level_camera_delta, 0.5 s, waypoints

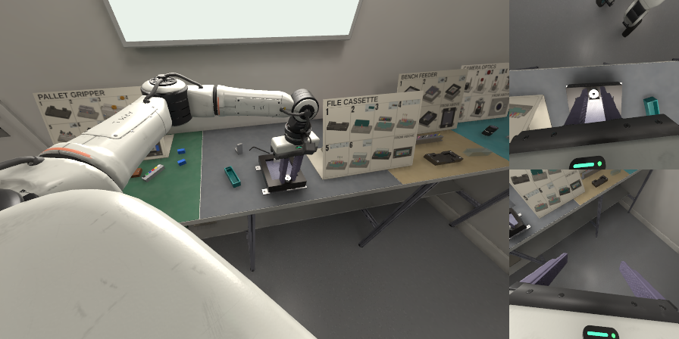R 416 189 -70, 30 83 47, 80 5 -59, 128. L 115 438 398, 0 100 1, -96 0 -28, 30. Base. Head 36 45. Camera 513, 0 71 71, 100 0 0

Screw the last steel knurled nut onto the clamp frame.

R500501501 L501499500500369499500 B500500500 E499500
